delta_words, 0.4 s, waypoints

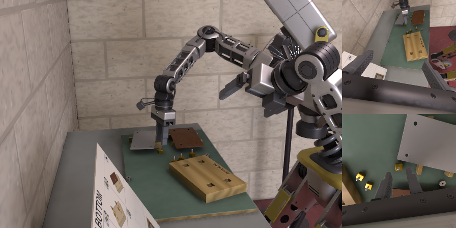R -42 523 1310, -7 100 -4, -45 0 89, 32. L 165 240 815, -43 56 71, 89 41 21, 110. Base. Camera 585, 0 31 95, 100 2 0

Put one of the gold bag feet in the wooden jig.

R down 29 cw 4 L right 0 B500500500
